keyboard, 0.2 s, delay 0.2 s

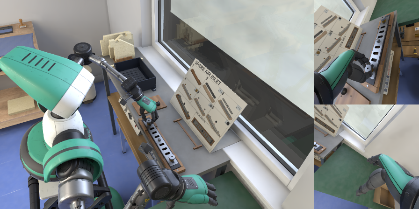R 84 647 332, 0 100 0, 92 0 39, 96, tips 15 -12 123, 21 106 124, 4 106 125, -13 107 122, -28 104 102. L -44 928 919, 1 100 1, -93 1 38, 18, tips 18 -31 124, 24 -64 126, 6 -63 125, -10 -42 56, -22 -41 51. Base. Camera 981, 0 67 75, 100 0 0

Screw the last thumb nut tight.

L> e9 x16 thumb 1 -5 -4 index 0 2 -1 middle 0 3 -1
